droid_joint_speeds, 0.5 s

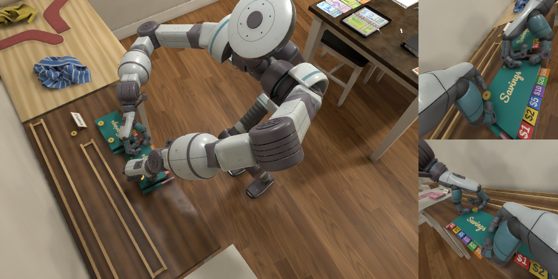R joints 78 63 -47 124 78 -46 46, 645 -118 23, -18 62 -77, 96 29 1, 6, tips 27 40 132, 27 77 134, 9 54 91. L joints 164 24 -144 113 73 -16 57, 724 5 29, 1 -1 -100, -72 69 -1, 18, tips 24 -31 133, 26 -85 135, 9 -54 92. Torso joints 275. Camera 874 633 1218, -34 -43 -83, -80 60 1

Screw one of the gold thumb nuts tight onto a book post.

[0.00, 0.01, 0.00, 0.00, 0.01, 0.01, -0.01, 0.94, 0.000, 0.000, 0.000, 0.000, 0.000, 0.000, 0.000, 0.000, 0.000, -0.27, 0.16, 0.46, 0.13, -0.42, -0.94, 0.92, 0.84, 0.000, 0.000, 0.000, 0.000, 0.000, 0.000, 0.000, 0.000, 0.000, 0.000]
